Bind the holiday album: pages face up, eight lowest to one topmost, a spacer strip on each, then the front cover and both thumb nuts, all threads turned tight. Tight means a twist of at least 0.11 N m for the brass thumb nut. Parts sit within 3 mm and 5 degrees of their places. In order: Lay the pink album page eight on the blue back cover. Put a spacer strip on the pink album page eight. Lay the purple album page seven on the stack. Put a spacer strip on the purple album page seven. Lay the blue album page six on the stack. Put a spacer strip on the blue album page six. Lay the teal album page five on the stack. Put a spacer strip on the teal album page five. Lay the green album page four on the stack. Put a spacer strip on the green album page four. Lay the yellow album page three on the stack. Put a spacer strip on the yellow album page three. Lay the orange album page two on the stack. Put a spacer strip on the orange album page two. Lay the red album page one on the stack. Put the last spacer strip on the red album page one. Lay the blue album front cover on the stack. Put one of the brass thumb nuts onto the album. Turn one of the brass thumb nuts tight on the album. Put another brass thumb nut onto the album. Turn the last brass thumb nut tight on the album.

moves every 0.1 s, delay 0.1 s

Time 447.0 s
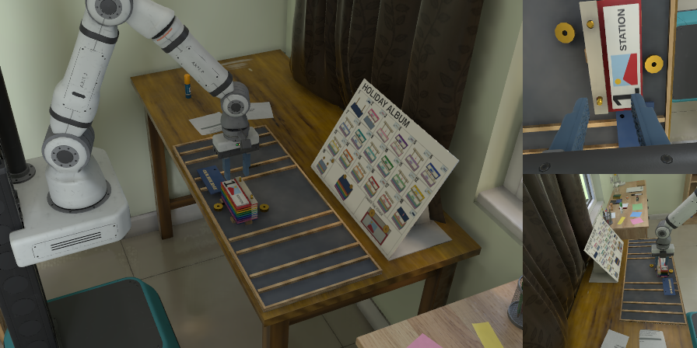C537 R481757595500600500408500461051e416631587

R464524539
R473526529
R483523518
R492514508
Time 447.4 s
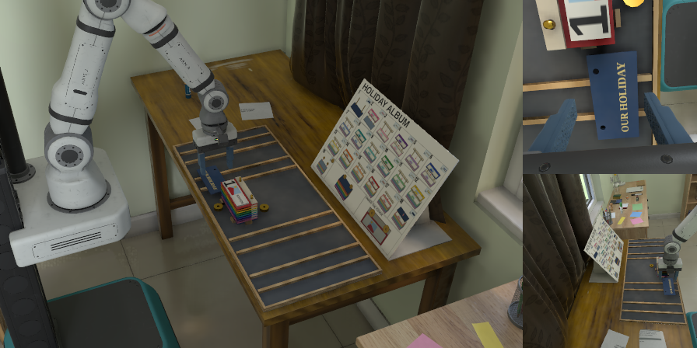C537 R469766609500600500408500461067e417631593

hold
hold
hold
hold
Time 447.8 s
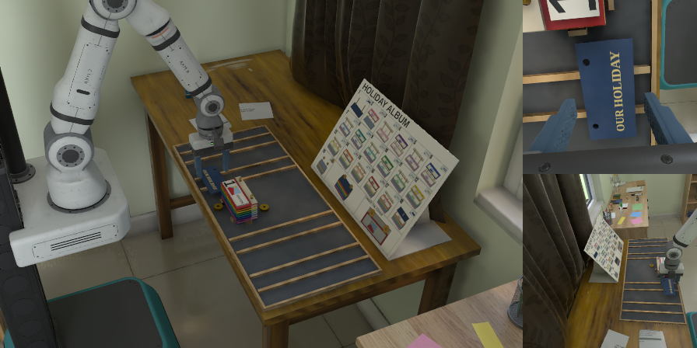C537 R468768610500600500408500461067e418632594

R501509500
R501517501
R501518501
R500511500
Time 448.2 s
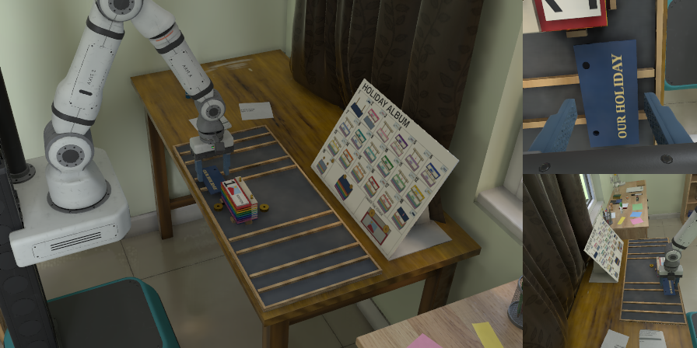C537 R468773610500600500408500461067e423634595

hold
hold
R500500500
R500500500500500500475
hold
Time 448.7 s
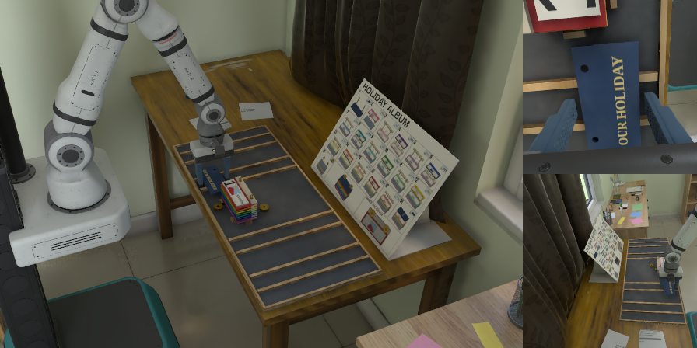C537 R468774610500600500408500461067e424635595

hold
hold
hold
hold
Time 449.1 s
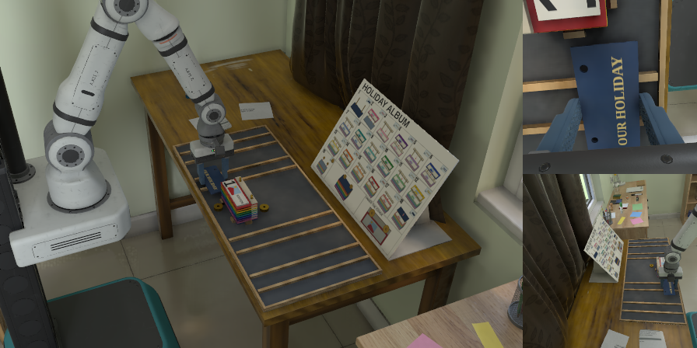C537 R468774610500600500408500461057e424635595

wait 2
R500493500
R500484500
R500470500
R501461498
R509462488
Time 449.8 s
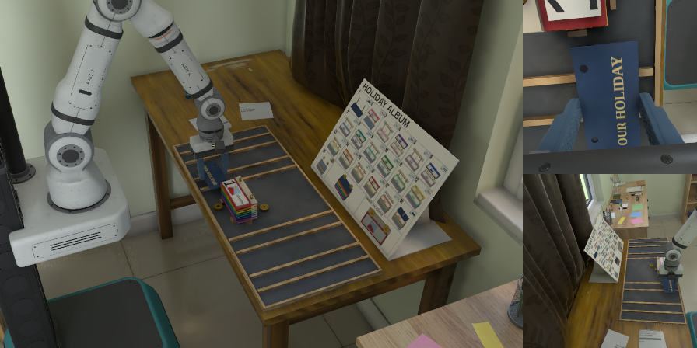C537 R468766610500600500408500461057e415630592

R517470475
R526484463
R529494457
R531501455
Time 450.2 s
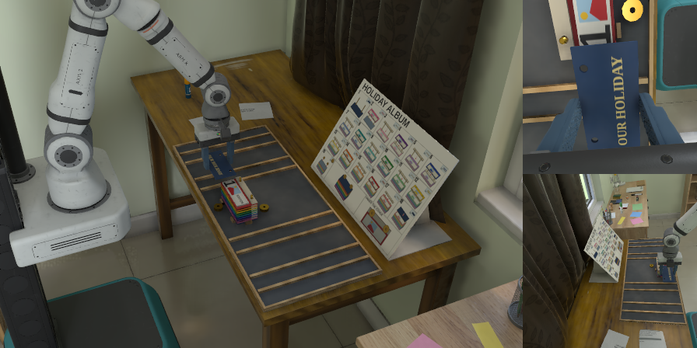C537 R475756599500600501408500461057e413629587

R529502457
R524501465
R517501475
R509501487
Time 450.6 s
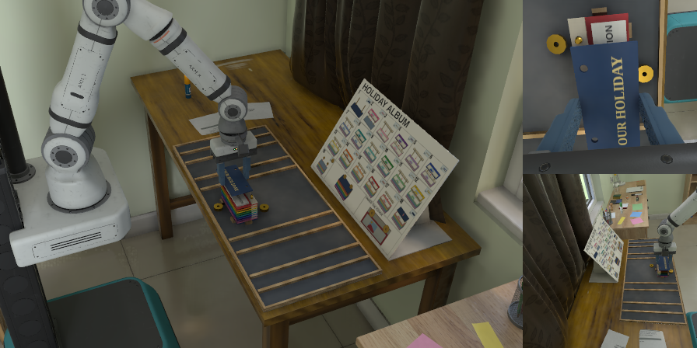C537 R486756583500600501408500461057e420632582

R503500495
hold
hold
hold
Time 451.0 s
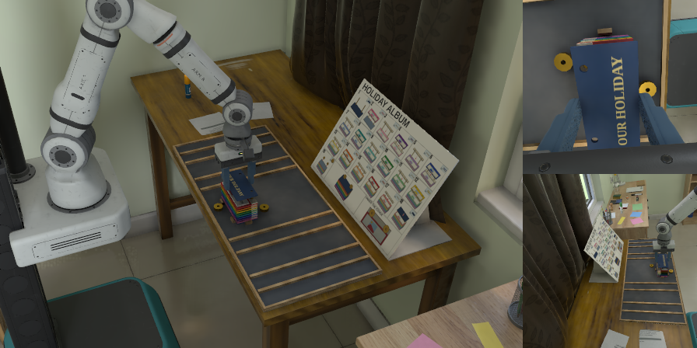C537 R487756581500600500408500461057e420632581

R500502500
R500505500
R500508500
R500509500
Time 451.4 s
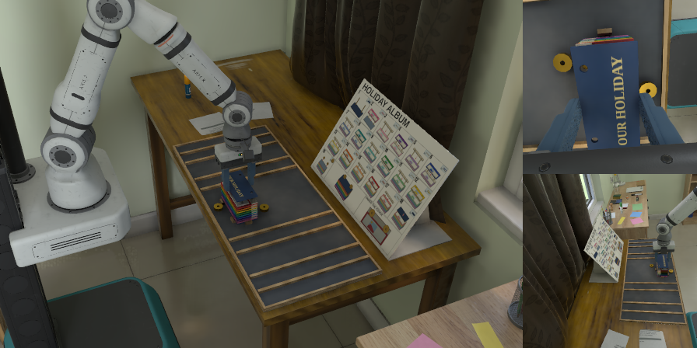C537 R487758581500600500408500461057e422633581

R500508500
R500507500
R500505500
R500503500
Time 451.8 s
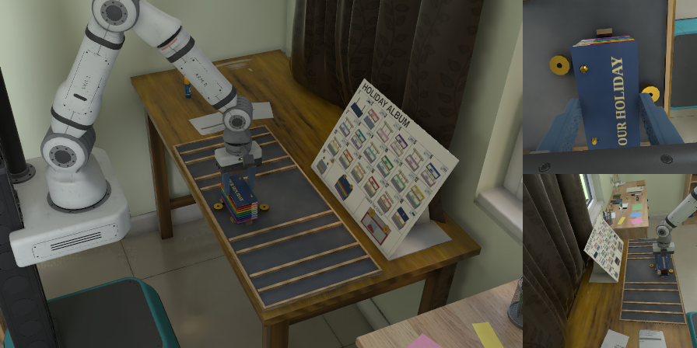C537 R487761581500600500408500461057e424634581

hold
R500500500500500500510
R500500500500500500508
hold
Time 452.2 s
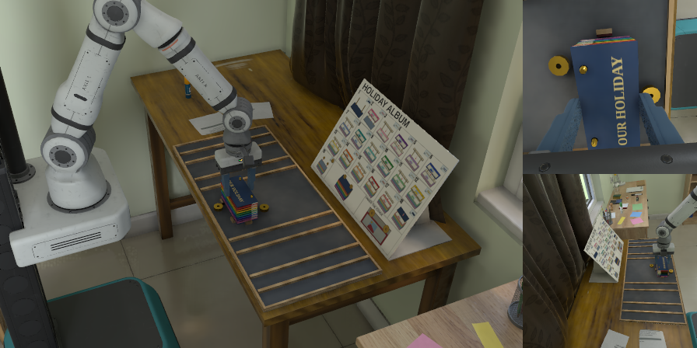C537 R487761581500600500408500461057e424634581

hold
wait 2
R500490500
R499481500500503500468
R497481500500518500500
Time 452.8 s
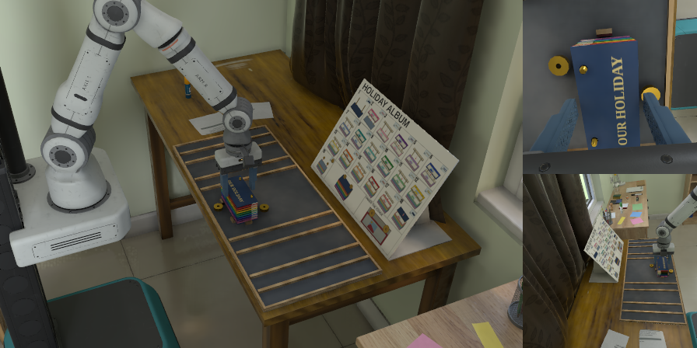C537 R487759581500600500408500461061e421632581

R493489500500536500500
R490495499500548500500
R486496499500553500500
R483497498500555500500
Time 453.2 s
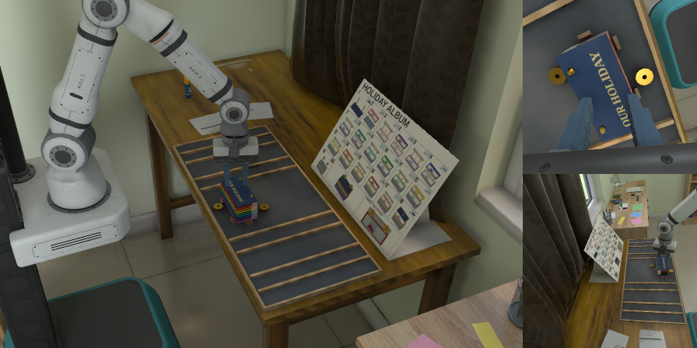C537 R484755581500600500401500510033e416630581

R481499498500556501500
R481503498500554501500
R482508498500550500500
R486519499499537500500
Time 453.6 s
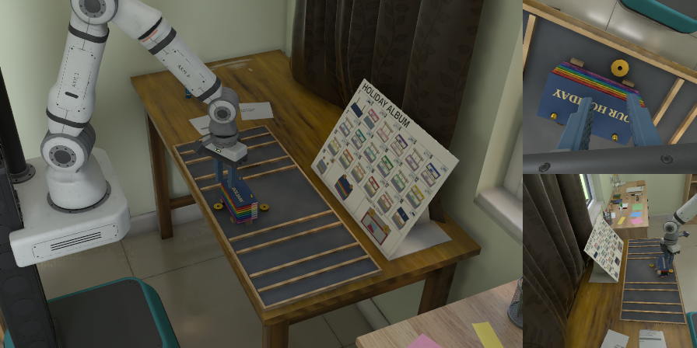C537 R477755580500600500435500576033e412629581

R490527499500523500500
R496531500500511501500
R498526500
R499516500500500500500
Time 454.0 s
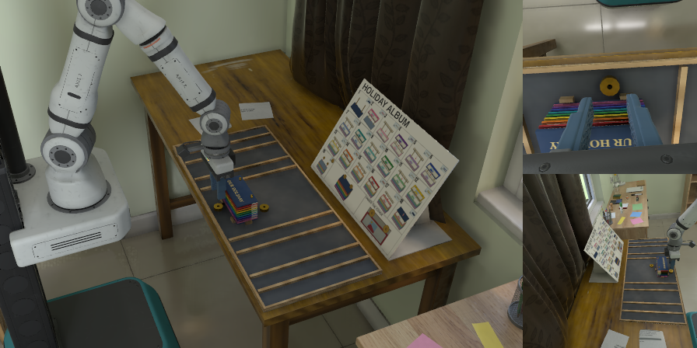C537 R473765580500600500460500592033e420632581

R500506500
hold
hold
hold
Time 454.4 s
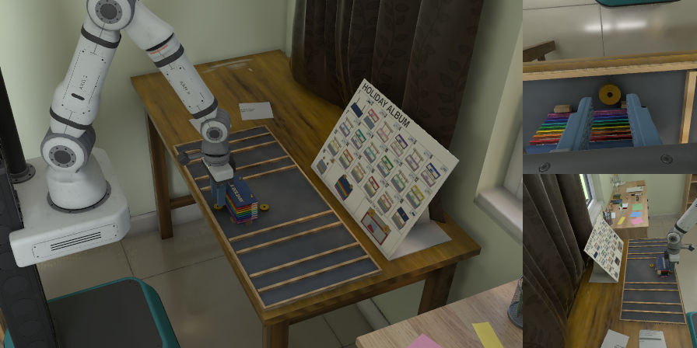C537 R473768580500600500460500591033e421632581

R499510500
R498519500
R498520500
R500512499
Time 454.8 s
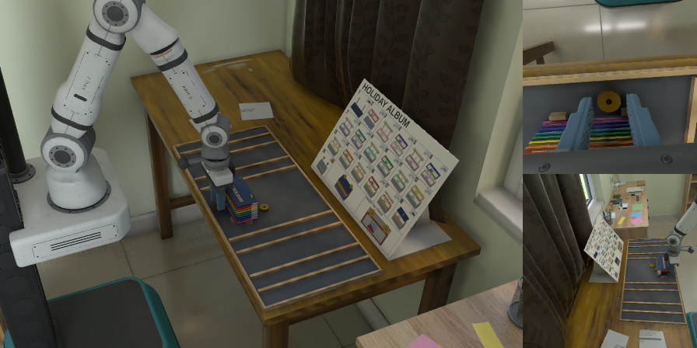C537 R473774580500600500459500591033e426635581

R500505499
R500502500
hold
R500500500500500500467
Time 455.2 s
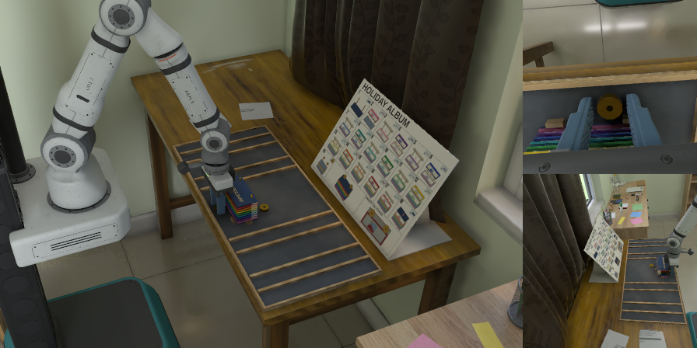C537 R473775580500600500460500591033e427635581

hold
hold
hold
hold
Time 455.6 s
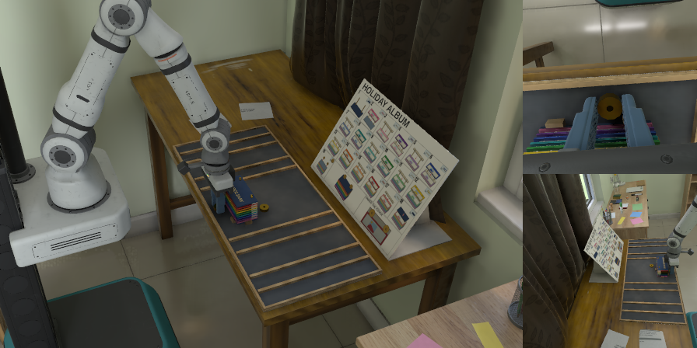C537 R473775580500600500459500591024e427635581

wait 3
R500492500
R500482500
R500467500
R500457501500498500500
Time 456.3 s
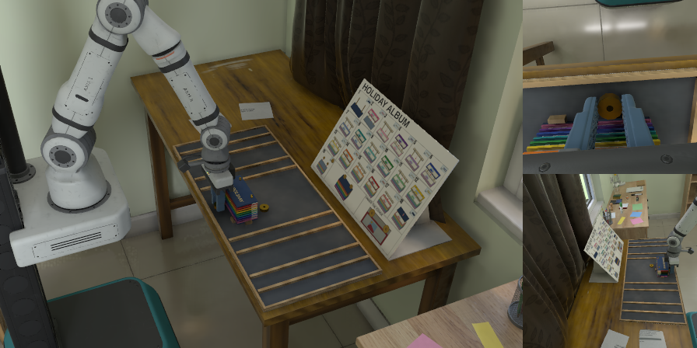C537 R473771580500600500459500591024e421632581

R501458502500487500500
R502468504500473500500
R506482508500460500500
R509491511500452500500
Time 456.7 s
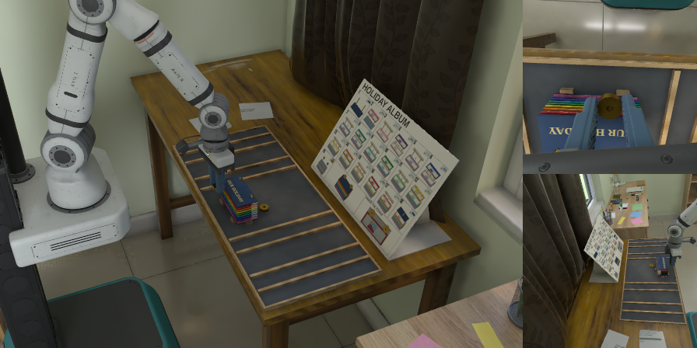C537 R474756581500600500439500579024e410628582

R509498513500447501500
R510500513500444501500
R509500513500442500500
R510500513501441499500
